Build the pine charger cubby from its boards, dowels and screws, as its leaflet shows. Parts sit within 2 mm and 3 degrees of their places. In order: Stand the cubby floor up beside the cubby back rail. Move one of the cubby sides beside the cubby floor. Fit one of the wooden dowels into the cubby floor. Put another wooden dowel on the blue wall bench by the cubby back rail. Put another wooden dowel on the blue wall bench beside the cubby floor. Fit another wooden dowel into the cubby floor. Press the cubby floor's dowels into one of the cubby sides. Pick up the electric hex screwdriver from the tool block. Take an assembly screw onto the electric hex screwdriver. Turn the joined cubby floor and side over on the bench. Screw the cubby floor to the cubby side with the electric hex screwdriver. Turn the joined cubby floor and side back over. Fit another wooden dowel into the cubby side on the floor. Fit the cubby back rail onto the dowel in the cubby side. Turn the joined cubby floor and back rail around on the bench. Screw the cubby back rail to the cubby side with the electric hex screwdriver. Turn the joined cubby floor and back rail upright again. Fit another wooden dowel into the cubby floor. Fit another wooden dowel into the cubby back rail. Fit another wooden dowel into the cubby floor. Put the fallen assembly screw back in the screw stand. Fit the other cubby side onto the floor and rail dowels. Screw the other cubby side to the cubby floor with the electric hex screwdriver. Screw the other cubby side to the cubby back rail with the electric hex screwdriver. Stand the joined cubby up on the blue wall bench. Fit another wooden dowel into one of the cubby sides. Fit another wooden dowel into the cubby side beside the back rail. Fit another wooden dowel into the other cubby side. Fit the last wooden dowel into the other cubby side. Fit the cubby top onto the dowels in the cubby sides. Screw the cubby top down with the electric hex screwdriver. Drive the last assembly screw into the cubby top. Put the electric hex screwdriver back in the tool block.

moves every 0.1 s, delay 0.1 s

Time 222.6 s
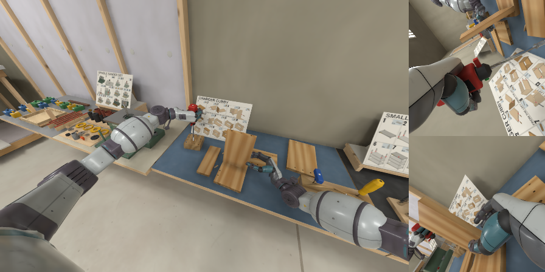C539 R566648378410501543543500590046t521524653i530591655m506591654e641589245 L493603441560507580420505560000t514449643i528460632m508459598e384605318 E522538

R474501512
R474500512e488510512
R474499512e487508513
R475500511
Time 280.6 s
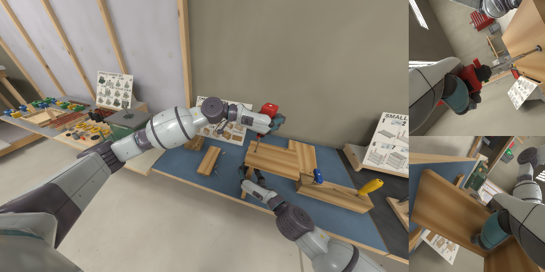C539 R555632352519499598402501519012t521539653i529571655m505572654e630626199 L570567360591505541459510591000t513445641i527461631m507457597e406596336 E522538

hold
L497505502499502497500
L494507503499502495500
L495508502499501496500
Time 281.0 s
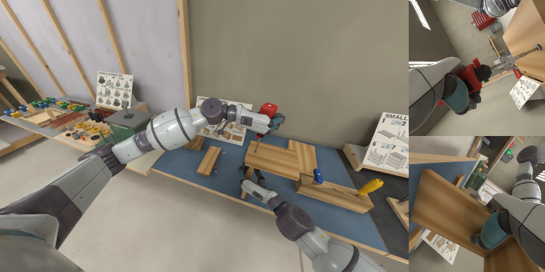C539 R555632352519499598402501519012t522539653i529571655m505572654e630626198 L569567360592502540460512591000t513445641i527461631m507457597e407598335 E522538

L499509501500501498500
L507510499502502503500
L512512496504502507500
Rt511538484 L510512497503503506500
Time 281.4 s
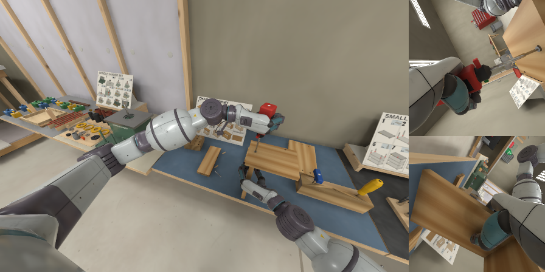C539 R555632352519499598402501519012t522539653i529571655m505572654e630626199 L570568360591504541459510590000t513445641i527461631m507457597e406598334 E522538

hold
L498510502500503497500
L494508503499502494500
L495505502
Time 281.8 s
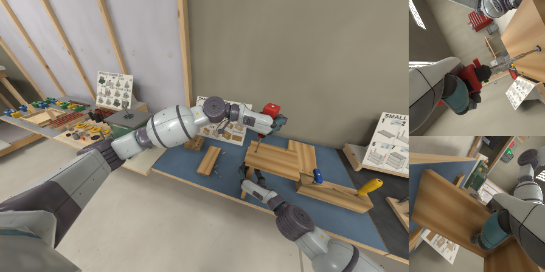C539 R555632352519499598402501519012t521539653i529571655m505572654e630626199 L571568360591506541458509590000t513445641i527461631m507457596e407594337 E522538

L499503501
L501502500501504498500
hold
hold
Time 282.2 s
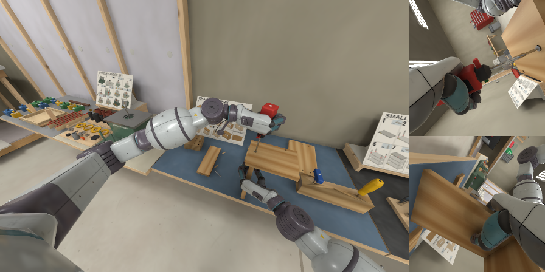C539 R555632352519500598402501519012t521539653i529571655m505572654e630626198 L570567360591504541459510591000t513445641i527461631m507457597e406596335 E522538

hold
L500500500
L500496498
L500491498
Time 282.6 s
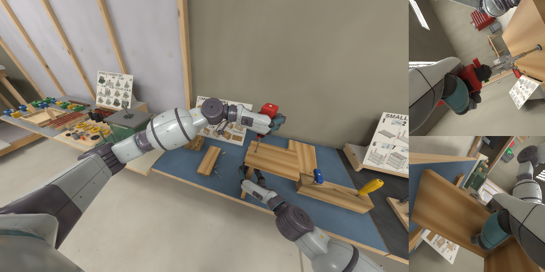C539 R555632351519500598402501519012t521539653i529571655m505572654e630626198 L570567359591503541459510591000t513445641i527461631m507457597e407597335 E522538

Rt510538484 L500486499
L499479499
Rm502487493 L500479500
L500485501
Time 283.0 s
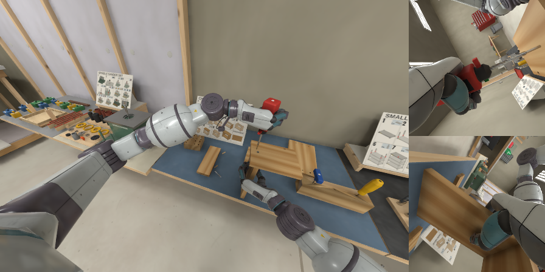C539 R555632352518500598402501518011t523538653i528570654m505569653e630626198 L570561359592502539461510591000t514445641i527461631m508457597e407596336 E522538

hold
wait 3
Rt508540483
L500501502
hold
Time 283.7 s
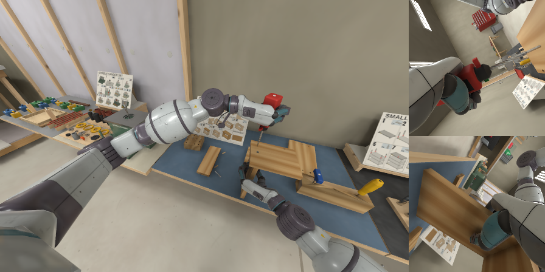C539 R555632352518499598402501518011t522538653i528570654m507570653e630626198 L570558359592502539461510591000t514445641i527461631m508457597e407593337 E522538

L500501502
hold
hold
hold
R496503502500508500500
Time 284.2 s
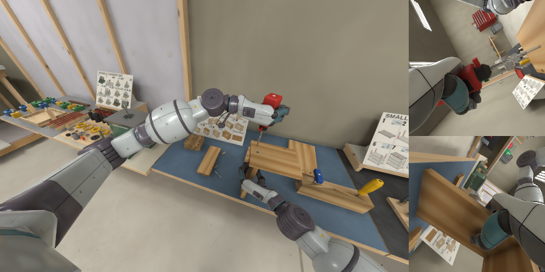C539 R555632352518499598402501518011t522538653i528570654m507570653e630626198 L570559359592502539461510591000t514445641i527461631m508457597e407593337 E522538

R492503503500514500500
R492502502499511501500t507540483m500488494
R497502500499505501500
hold
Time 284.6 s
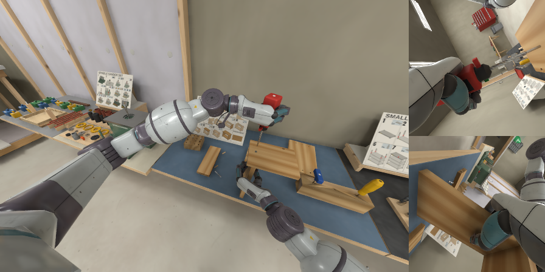C539 R554632352530500595405501530011t522537654i528569654m506569652e624632199 L570559359592502539461510591000t514445641i527461631m508457597e408593337 E522538

hold
R497502499500503500500
R495502500500505500500 L500500500
hold
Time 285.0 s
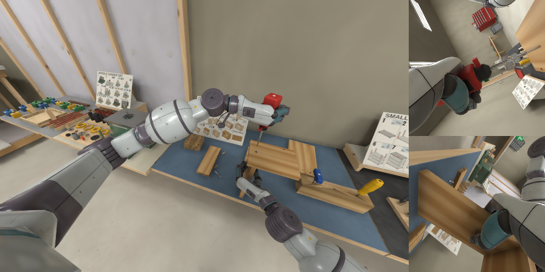C539 R553632352532500595405501532011t522537654i528569654m506569652e623632199 L570559359592503539461510591000t514445641i527461631m508457597e407593337 E522538

R498502499
hold
Rt507541483m500489496
L500501500
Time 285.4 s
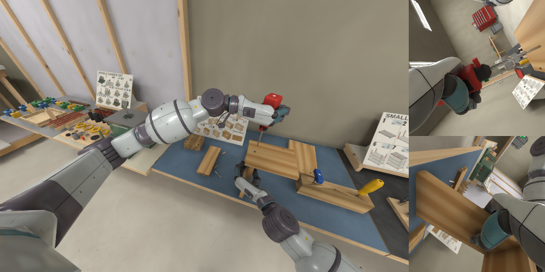C539 R552632352534500594406501534011t522537654i528569654m506569652e621634199 L570559359592503539461510591000t514445641i527461631m508457597e407593337 E522538

L501508503498500503500
L502515505497500504500
L502516504498500504500
L501514501
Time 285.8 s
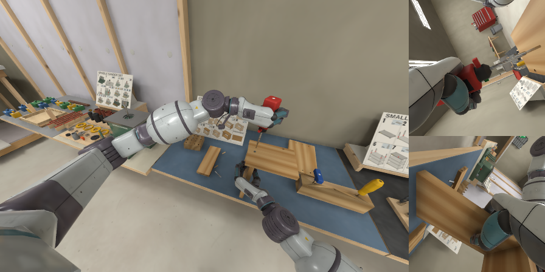C539 R552632352534500594406501534011t521537654i528569654m505569653e621634199 L570563360592506539461511591000t514445641i527461631m508457597e408593337 E522538

L500508500
hold
hold
hold
hold
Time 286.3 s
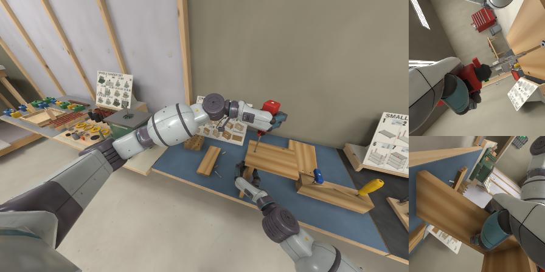C539 R552632352534500594406501534011t521537654i528569654m505569653e621634199 L571566360592507539460511591000t514445641i527461631m508457597e408594337 E522538

Rt507542482m501491496
L499499499
hold
hold
L500499500
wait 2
L500501500499500501500
L500503500
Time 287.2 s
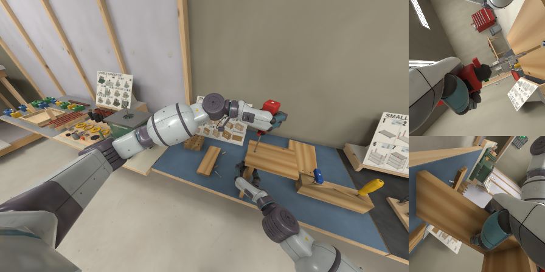C539 R552632352534500594406501534011t521537654i528569654m505569653e621634199 L571566360592507539460511591000t514445641i527461631m508457597e408594337 E522538

L501503500
L500502500
L500502500
L499502500
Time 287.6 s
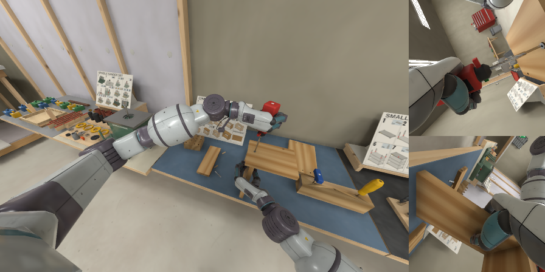C539 R552632352534500594406501534011t521537654i528569654m505569653e621634199 L571567360592507539460511591000t514445641i527461631m508457597e408594336 E522538

Rt506542482 L500503500
L500503500
hold
hold
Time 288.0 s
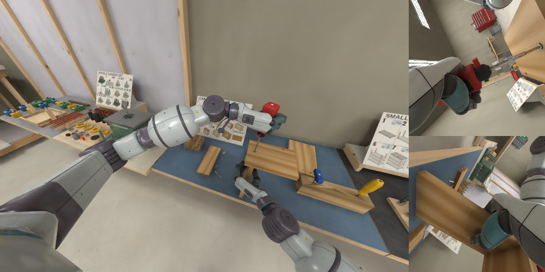C539 R552632352534500594406501534011t521537654i528569654m505569653e621634199 L571568360592508539460511591000t513445641i527461631m508457597e408595336 E522538

hold
L499504501499500498500
L498506501
L498504501500501498500
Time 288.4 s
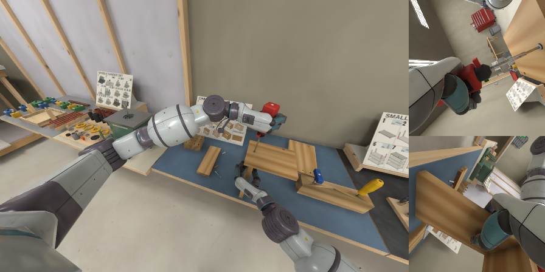C539 R552632352534500594406501534012t521537654i528569654m505569653e621634199 L571568361592508539460511591000t513445641i527461631m508457597e407595336 E522538

L499501500
hold
L500501500500501498500
hold
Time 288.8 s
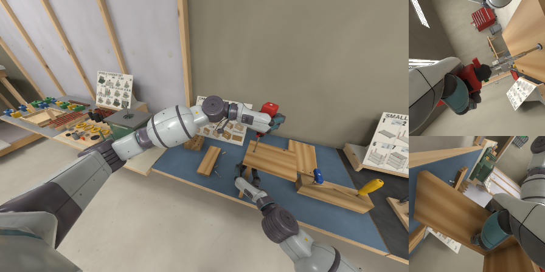C539 R552632352535500594406501535012t520537654i528569654m505570653e621635199 L570568361591507540459511591000t513445641i527461631m507457597e407595336 E522538

hold
L501501499
L501502498501501500500
hold
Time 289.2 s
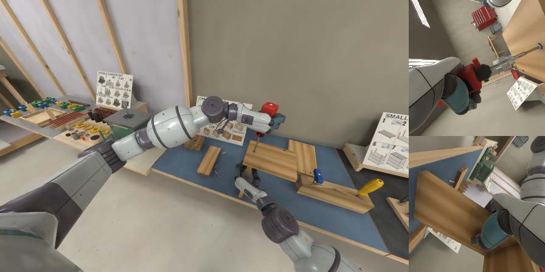C539 R552632352535500594406501535012t520537654i528569654m505570653e621635199 L570568361591507540459512591000t513445641i527461631m507457597e407596336 E522538

hold
hold
Rt506542482i501477489m501491496 L500505500
L499507500
Ri502476488 L500508500
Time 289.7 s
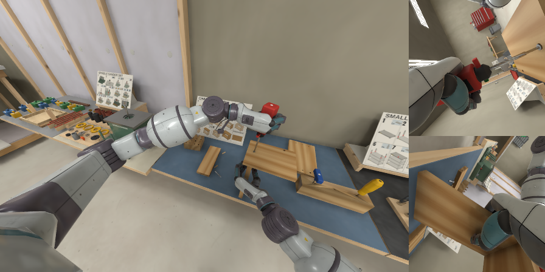C539 R552633352535500594406501535012t520537654i527569654m505570653e621635199 L570568360591507540459511591000t513445641i527461631m507457597e407595336 E522538

Ri504474488 L500508500
L500508499500502498500
Ri500477489 L500508499
L501509499
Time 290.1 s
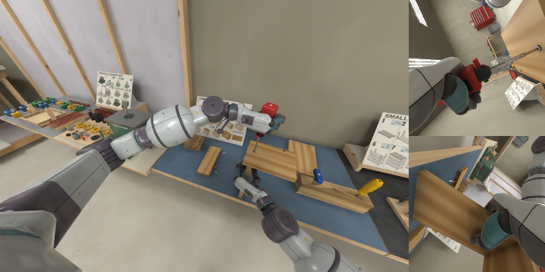C539 R553632353535499594406500535012t521538654i530569654m506570654e621635200 L570569361591509541458511590000t513445641i527461631m507457596e406593337 E522538

hold
Ri504474487
hold
L502505499
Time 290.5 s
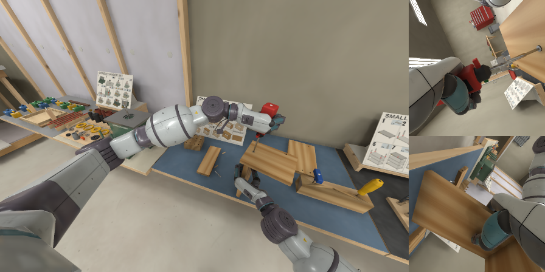C539 R552633352536500593407500536012t519539653i526571654m505572655e620636199 L570569361590510542458511590000t513445641i527461631m507457596e406593337 E522538

Ri499476489m501488494 L502502499
L502501499
Ri497477490
Rt506540482i495479490
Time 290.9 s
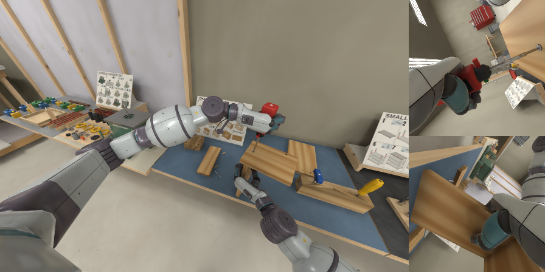C539 R552632352536499593407500536012t521539653i534571655m506572655e619636199 L570568361590508542457511590000t513445641i527461631m507457596e406593337 E522538

hold
hold
Ri496477490 L501504499
L500507499
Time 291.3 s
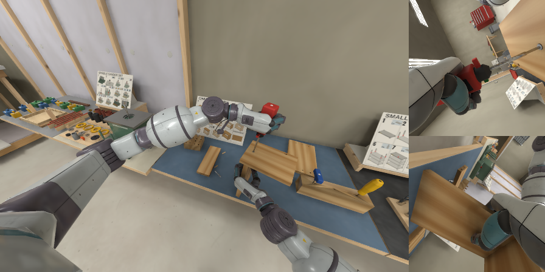C539 R552632352537500593407500537012t521539653i533571654m506572655e619636199 L570568361591508541458511590000t513445641i527461631m507457596e406594336 E522538

L500508500
hold
L501508500
L501509500
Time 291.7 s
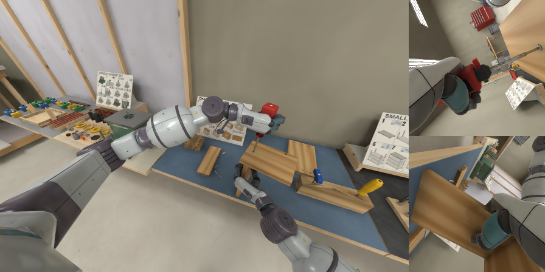C539 R552632352537500593407500537012t521539653i533571655m506572655e619636199 L570569361591509541458511590000t513445641i527461631m507457596e406594337 E522538

Rt508540483
hold
L501506499
L501502499
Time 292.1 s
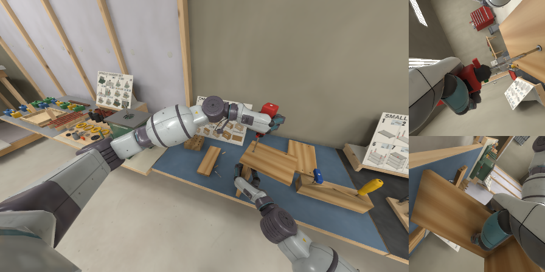C539 R552632352537500593407500537012t521539653i533571655m506572655e619636199 L570569361591509541458511590000t513445641i527461631m507457596e406593337 E522538

L501501499
L501501499
hold
hold
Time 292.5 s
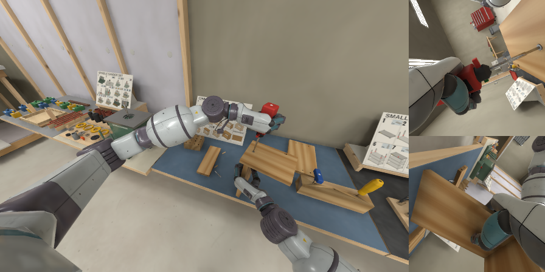C539 R552632352537500593407500537012t521539653i533571655m506572655e619636199 L570568361591508540459511591000t513445641i527461631m507457597e406594336 E522538

L500497499
L500491499
Rt509540483i496476489m501487494 L500479500
L501470499
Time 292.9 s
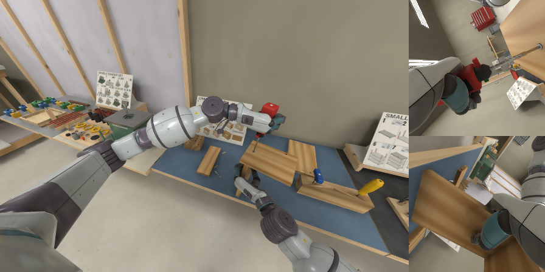C539 R552632352536500593407500536012t521539653i533572655m506572655e619636199 L570568360591506540459511591000t514445641i527461631m508457597e407595336 E522538

L500478499
Rt506540482i490478490
hold
hold
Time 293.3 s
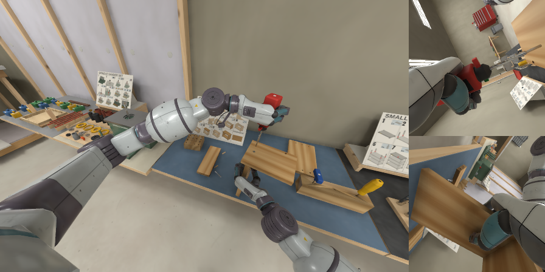C539 R552632353535499594406499535012t525539653i539571654m506571654e620636199 L570560360592506539460511591000t514445641i527461631m508457597e408591338 E522538

Ri493475489
L500499500
Ri497474488 L500503500
L499510500
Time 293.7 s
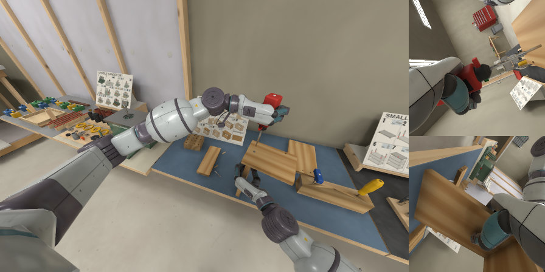C539 R552632352535499594406500535012t521540653i525572654m506572654e620635199 L570560360592506539460511591000t514445641i527461631m508457597e408591338 E522538

L499515500500500501500
L499515501
Ri491476489 L500510501
L501505501
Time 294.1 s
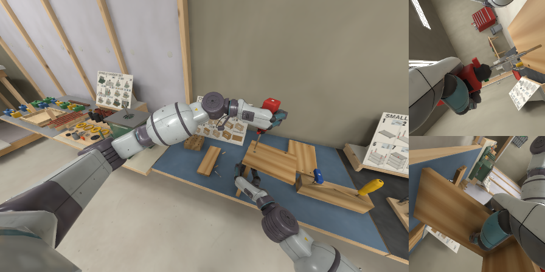C539 R552631353535499594406500535011t525539653i538571655m506571654e620635199 L570564360592506539460511591000t514445641i527461631m508457597e407594337 E522538

hold
Ri502473488
hold
L499501499
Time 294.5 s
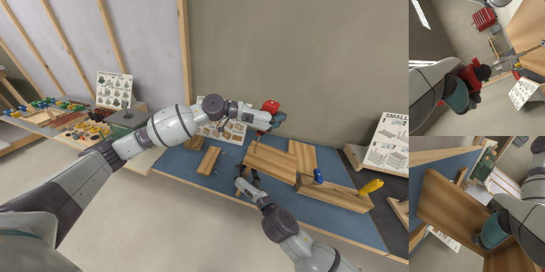C539 R552632352535499594406501535011t521540653i525572654m506571654e620635199 L570566360592506539460511591000t514445641i527461631m508457597e407595336 E522538

L500502498
L501503498
L501503499
L500503500
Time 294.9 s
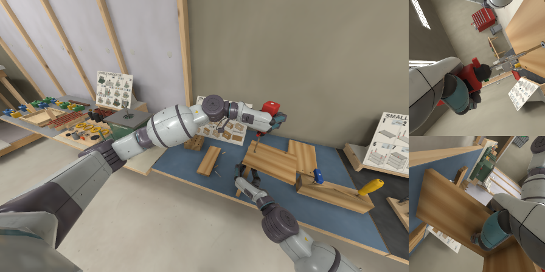C539 R553632352535500594406501535011t522540653i526572654m506571654e621634199 L570566360592506539460511591000t514445641i527461631m508457597e407595336 E522538

Rt507539483 L499503500
L499502500
L500503500
L500504500
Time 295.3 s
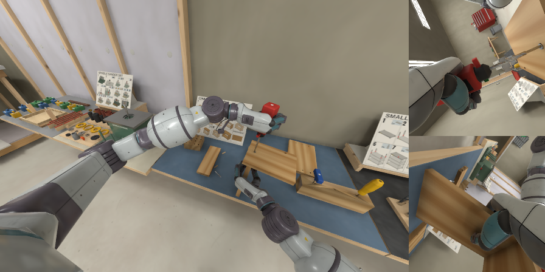C539 R553632352535500594406501535011t521540653i526572654m506571654e621634199 L570567360592506539460511591000t513445641i527461631m508457597e407596336 E522538

hold
hold
hold
L500505500
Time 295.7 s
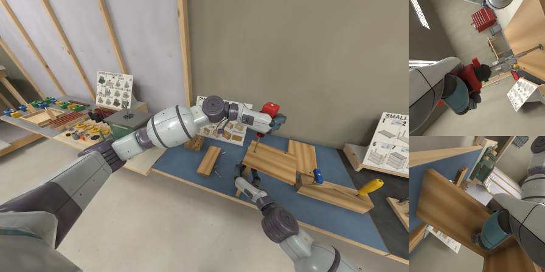C539 R553632353535500594406501535011t521540653i526572654m506571654e621635199 L570568360592507539460511591000t513445641i527461631m508457597e407595336 E522538

L500508500
L500509500
L500510501
hold
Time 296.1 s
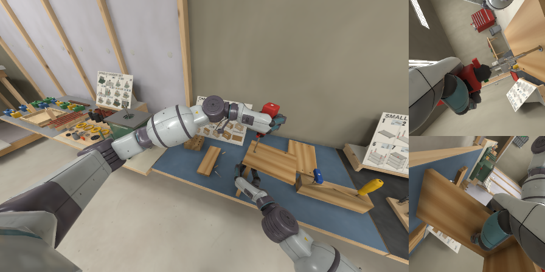C539 R553632353535500594406501535011t521540653i526572654m506571654e621635200 L570568360592508539460511591000t513445641i527462631m507457597e407594337 E522538

Rt506539483
hold
hold
L501509499
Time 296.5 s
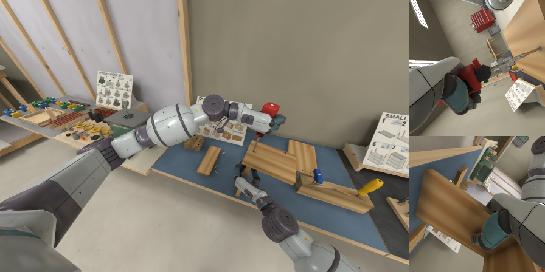C539 R553632353535500594406501535011t521540653i526572654m506572654e621635200 L570568360591510539460510591000t513445641i527462631m507457597e407593337 E522538

hold
hold
hold
hold
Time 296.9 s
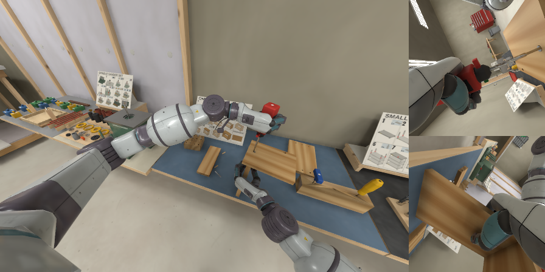C539 R552632353535500594406501535011t521540653i526572654m506572654e621635200 L570568360591510539460510591000t513445641i527462631m507457597e407593337 E522538

hold
Rt505538483i503472487m500487493 L500506500
L500503500
L500502499
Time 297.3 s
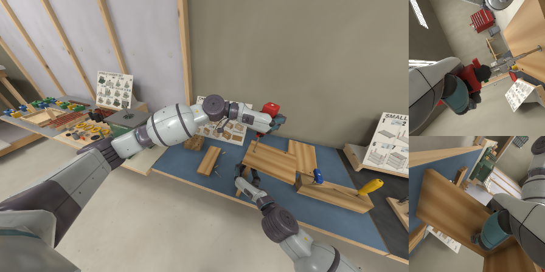C539 R552632353535500594406501535011t521540653i526572654m506572654e621635200 L570568360591510539460510591000t513445641i527462631m507457597e407593337 E522538

hold
hold
hold
hold
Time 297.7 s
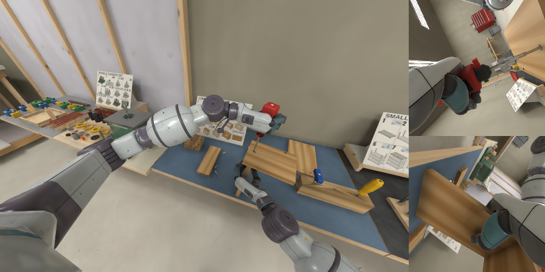C539 R552632352535500594406500535011t521540653i527572654m505571654e621635199 L570568360592508539460510591000t513445641i527462631m507457597e407594337 E522538

hold
hold
hold
hold
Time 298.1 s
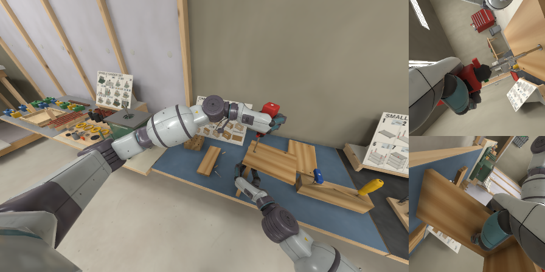C539 R552632352535500594406500535011t521540653i527572654m505571654e621635199 L570568360592508539460510591000t513445641i527462631m507457597e407594336 E522538

hold
Rt504538483m501488494 L500500500
L501497500
L501494500
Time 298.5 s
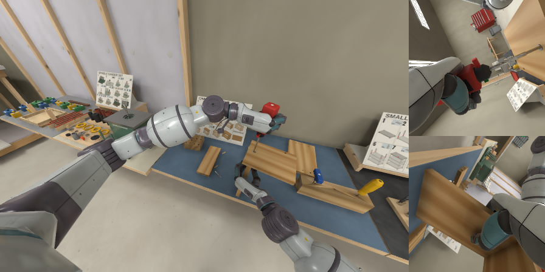C539 R552632352535500594406500535011t521540653i527572654m505571654e621635199 L570568360592508539460510591000t513445641i527462631m507457597e407594336 E522538

L500492500
L499494500
hold
hold
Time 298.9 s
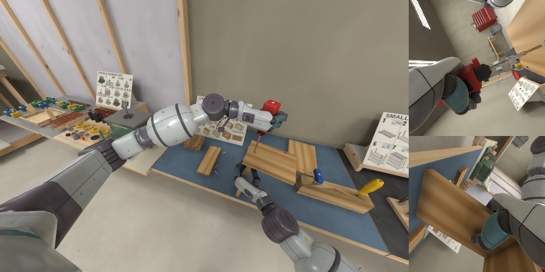C539 R552632352535500594406500535011t521540653i527572654m504571654e621635199 L570565360592506539460511591000t513445641i527462631m508457597e407594336 E522538

hold
L503502500500500502500
Rt503538484m502488494 L505504499501500503500
L505505499501500503500
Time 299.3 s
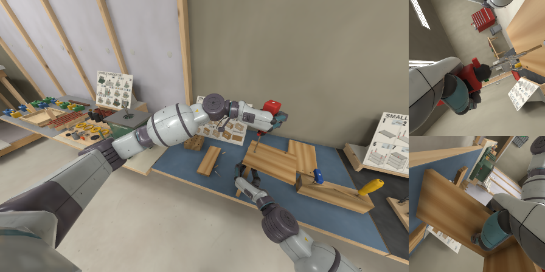C539 R552632352535500594406500535011t521540653i527572654m504571654e621635199 L571566359592507539460510591000t513445641i527462631m508457597e407594337 E522538

L502504500
L500503500
L499502500
L499502500
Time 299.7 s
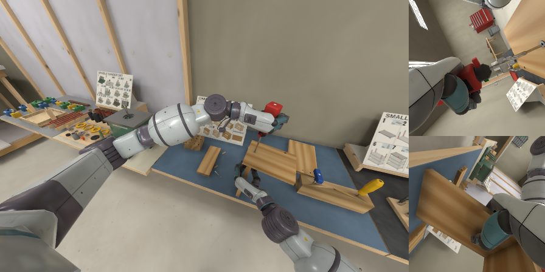C539 R552632352535500594406500535011t521540653i527572654m505572654e620635199 L572567359592508539460509591000t513445641i527462631m508457597e408593337 E522538

L500503500
L500504500
L500504500
hold
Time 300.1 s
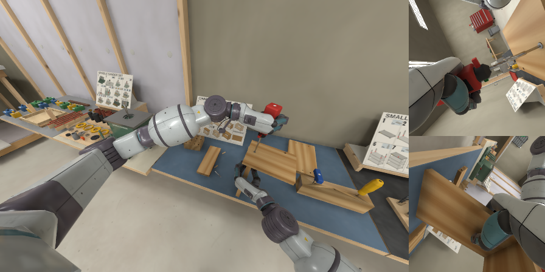C539 R552632352535500594406500535011t521540653i527572654m505572654e620635199 L572568359592508539460509591000t513445641i527462631m508457597e408593337 E522538

hold
L500505500
L500507500
L499508500
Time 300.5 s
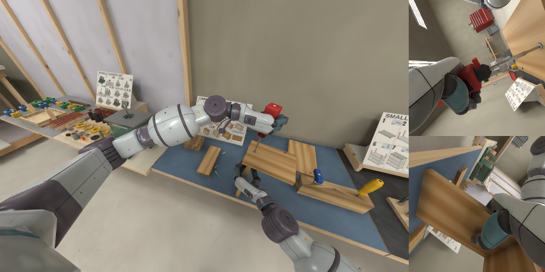C539 R552632352535500594406500535011t521540653i527572655m505572654e620635199 L572569360591509540459509591000t513445641i527462631m508457597e408593337 E522538

L499509500
hold
hold
hold
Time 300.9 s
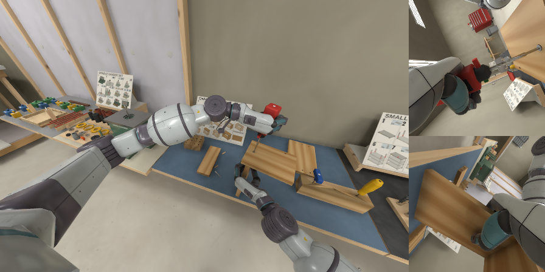C539 R552633353535500594406500535012t520540653i527572655m505572654e620635200 L572569360591511541458508591000t513445641i527462631m507457597e407591338 E522538

hold
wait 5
L501507499
L501504499
L501501499
